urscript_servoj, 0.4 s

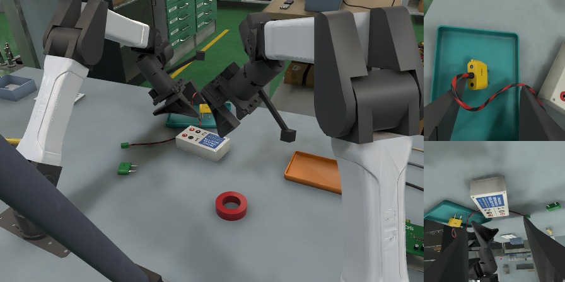R joints 40 25 82 40 66 -37, 403 47 108, 12 63 -77, -99 12 -7, 75. L joints -5 44 74 58 55 102, 541 210 43, 11 -57 -82, -96 -26 5, 72. Camera -196 -221 520, 73 39 -57, 46 -89 -2
servoj([0.7017, 0.4374, 1.4329, 0.6944, 1.1605, -0.6537]) # right
rq_move(1) # right
servoj([-0.0910, 0.7733, 1.2914, 1.0059, 0.9568, 1.7799]) # left
rq_move(9) # left

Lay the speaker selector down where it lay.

rq_move(2) # right
servoj([-0.1940, 0.6563, 1.2814, 1.1722, 0.9563, 1.6802]) # left
